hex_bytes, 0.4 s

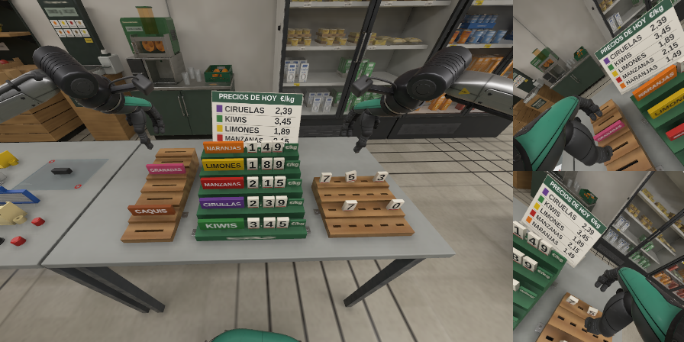R 262 261 419, -3 100 5, 1 -5 100, 57, tips 14 10 124, 24 83 126, 6 83 126, -10 41 66, -21 39 60. L -290 256 434, 0 100 8, 3 8 -100, 57, tips 15 -11 125, 24 -83 126, 6 -83 125, -10 -41 66, -21 -40 59. Base. Head 6 38. Camera 543, 0 67 74, 100 1 0

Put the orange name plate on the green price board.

80080080080080080068480080080080080080080080080080080080080080080060E8F07C380680F7F36898008008008008008008008008008008008007FF80880C800800800800800
